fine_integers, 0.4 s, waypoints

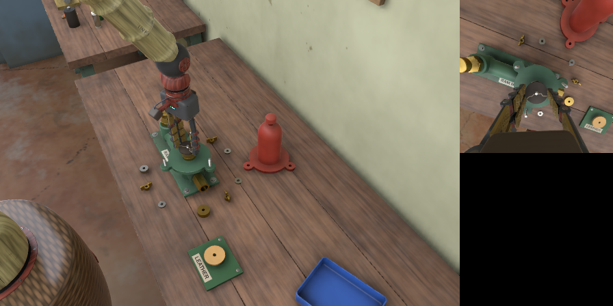R 574 31 134, 1 0 -100, 6 -100 0, 49. Camera 100 -603 902, 49 48 -72, 67 -74 -3
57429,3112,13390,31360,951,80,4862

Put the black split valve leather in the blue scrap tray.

57052,-1099,16826,31467,956,27,4460
